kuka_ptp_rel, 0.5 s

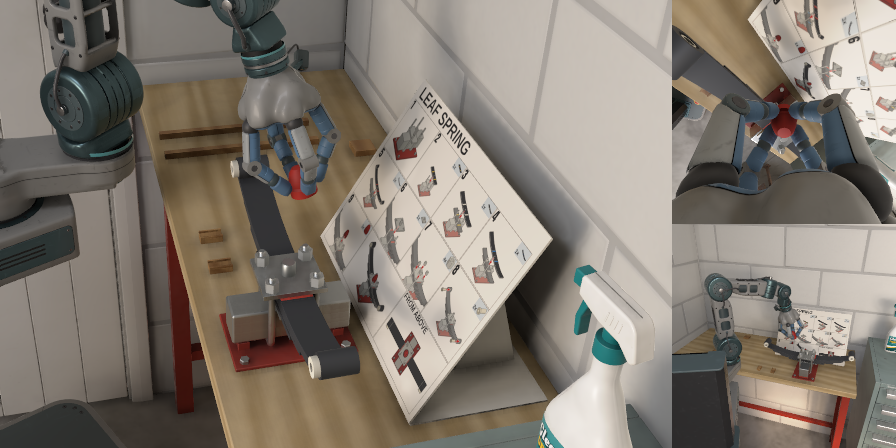R joints 23 48 -10 116 -5 56 39, 348 -391 195, 15 -27 -95, -28 -93 22, 27, tips 0 -22 155, 22 0 156, 0 24 156, -24 0 156. Torso joints 572. Base. Camera -388 -1307 913, 55 62 -56, 77 -64 5

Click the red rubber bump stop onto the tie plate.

PTP_REL {A1 10.87, A2 -5.09, A3 18.28, A4 -18.55, A5 3.49, A6 15.65, A7 -2.45}
GRIP(12.2)
SET_thumb({thumb_x 0.0, thumb_y 0.8, thumb_z -0.9})
SET_index({index_x 0.2, index_y 0.0, index_z 0.1})
SET_middle({middle_x 0.0, middle_y -0.9, middle_z -1.0})
SET_ring({ring_x 0.9, ring_y 0.0, ring_z -1.0})
